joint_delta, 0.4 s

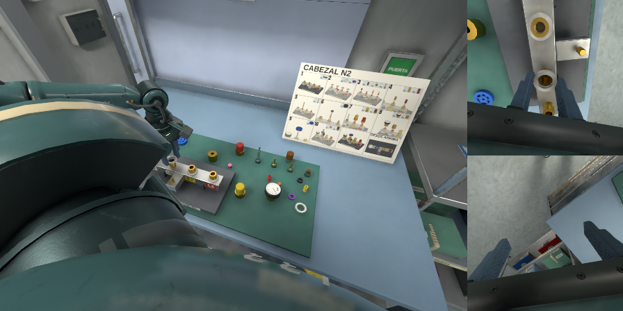R joints 117 56 -94 121 -68 98 -114, 358 -214 330, 0 0 -100, 0 100 0, 110. L joints 87 114 -105 120 -99 75 -74, 231 503 115, -1 1 -100, -99 -14 0, 32. Torso joints 492. Base. Head 47 46. Camera 84 59 561, 47 51 -72, 73 -68 0

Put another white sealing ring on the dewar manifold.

L495498491492497486495490 B500500500
